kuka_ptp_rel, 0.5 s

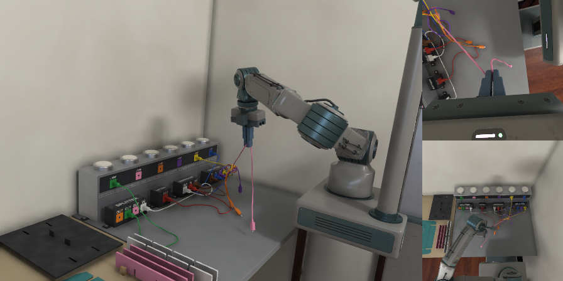R joints -92 76 -113 121 56 97 62, 378 166 308, -2 -19 -98, -99 13 0, 2. Torso joints 585. Camera -155 1229 573, 53 -82 -22, -83 -55 8

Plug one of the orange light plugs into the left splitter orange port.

PTP_REL {A1 -1.58, A2 -0.42, A3 0.45, A4 -0.71, A5 -0.13, A6 0.08, A7 2.33}
GRIP(0.0)
